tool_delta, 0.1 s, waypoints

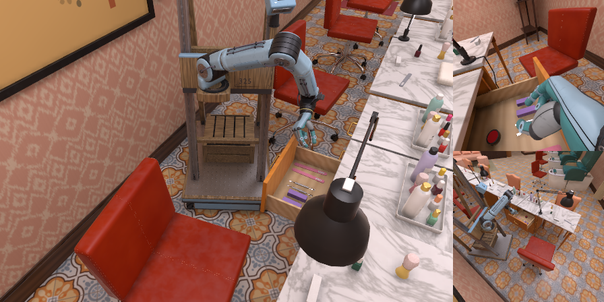R 358 969 1064, 37 67 -65, -87 0 -49, 18, tips 15 22 124, 15 67 126, 6 43 74, -10 40 66, -21 39 59. Camera 1201, -1 69 72, 100 1 0

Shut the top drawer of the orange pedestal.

R453522432490500509492t500505500i501492500m500500500r500500499l500500500
